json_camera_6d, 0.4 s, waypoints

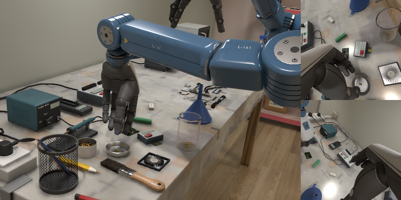R 163 -260 1172, -7 93 35, -98 -13 14, 136, tips 21 -15 175, 30 148 177, 6 149 178, -18 150 173, -40 147 146. L -83 79 964, -15 99 -6, -13 -8 -99, 44, tips 21 -34 177, 30 -99 178, 5 -99 178, -17 -100 173, -39 -103 155. Camera 484, 8 -93 -35
{"right": {"position": [0.163, -0.260, 1.172], "rotation": [-0.178, 0.330, -0.927, -0.981, -0.130, 0.142], "gripper": 0.136, "thumb": [0.021, -0.015, 0.175], "index": [0.030, 0.148, 0.177], "middle": [0.006, 0.149, 0.178], "ring": [-0.018, 0.150, 0.173], "little": [-0.040, 0.147, 0.146]}, "left": {"position": [-0.083, 0.079, 0.964], "rotation": [0.980, 0.142, -0.140, -0.129, -0.082, -0.988], "gripper": 0.044, "thumb": [0.021, -0.034, 0.177], "index": [0.030, -0.099, 0.178], "middle": [0.005, -0.099, 0.178], "ring": [-0.017, -0.100, 0.173], "little": [-0.039, -0.103, 0.155]}}

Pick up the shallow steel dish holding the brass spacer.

{"right": {"position": [0.163, -0.260, 1.172], "rotation": [-0.178, 0.331, -0.927, -0.981, -0.131, 0.141], "gripper": 0.136, "thumb": [0.021, -0.015, 0.175], "index": [0.030, 0.148, 0.177], "middle": [0.006, 0.149, 0.178], "ring": [-0.018, 0.150, 0.173], "little": [-0.040, 0.147, 0.146]}, "left": {"position": [-0.083, 0.083, 0.967], "rotation": [0.980, 0.140, -0.140, -0.130, -0.082, -0.988], "gripper": 0.040, "thumb": [0.022, -0.038, 0.176], "index": [0.030, -0.097, 0.178], "middle": [0.005, -0.099, 0.178], "ring": [-0.018, -0.096, 0.172], "little": [-0.039, -0.098, 0.155]}}
